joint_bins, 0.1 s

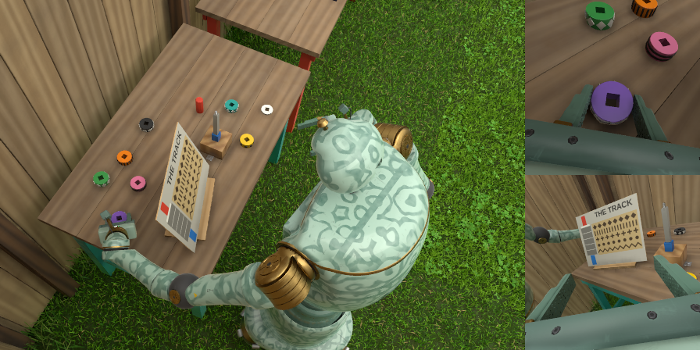R joints -28 18 32 123 -91 86 -99, 309 -271 935, 55 83 -9, 82 -55 -13, 110. L joints 45 26 -30 42 -106 47 -81, 657 297 740, 61 -46 -65, -62 -79 -2, 55. Torso joints 317. Base. Camera 13 527 2171, 23 -42 -88, -78 -62 9

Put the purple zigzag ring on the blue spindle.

128 128 128 128 128 128 128 255 109 140 131 158 125 112 148 95 128 128 128 128
